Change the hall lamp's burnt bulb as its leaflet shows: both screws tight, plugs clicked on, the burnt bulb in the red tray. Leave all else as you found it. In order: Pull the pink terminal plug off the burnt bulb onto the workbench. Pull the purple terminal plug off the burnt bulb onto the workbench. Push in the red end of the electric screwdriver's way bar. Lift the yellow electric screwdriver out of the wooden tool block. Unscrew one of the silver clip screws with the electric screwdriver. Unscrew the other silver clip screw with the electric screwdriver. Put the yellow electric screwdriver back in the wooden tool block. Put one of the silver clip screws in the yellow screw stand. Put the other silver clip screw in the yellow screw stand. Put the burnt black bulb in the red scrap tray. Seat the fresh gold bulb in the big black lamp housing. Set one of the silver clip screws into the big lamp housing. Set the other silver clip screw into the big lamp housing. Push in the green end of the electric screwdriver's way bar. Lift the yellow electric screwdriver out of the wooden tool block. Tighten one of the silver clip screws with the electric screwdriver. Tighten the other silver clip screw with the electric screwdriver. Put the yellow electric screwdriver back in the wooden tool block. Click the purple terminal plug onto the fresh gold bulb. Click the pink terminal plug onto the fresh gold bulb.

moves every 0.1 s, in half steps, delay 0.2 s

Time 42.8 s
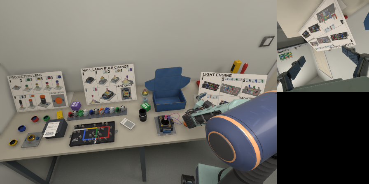C543 R609666404574520564436494576138e596587315

hold
R500496500
R500488500e500488500
R500476500e498474501
R500464500e498464501
R500456500e503458498
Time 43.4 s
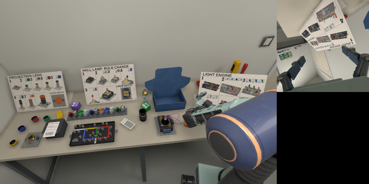C543 R609664404574520564436494576138e597586315

R500450500e506458495
R500454500e505458496
R500458500e500460500
R500460500e498460501
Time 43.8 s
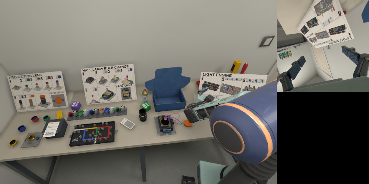C543 R609654404574520564436494576138e597578314

R500460500e498460501
R500460500e498460501
R500460500e498458501
R500460500e498458501
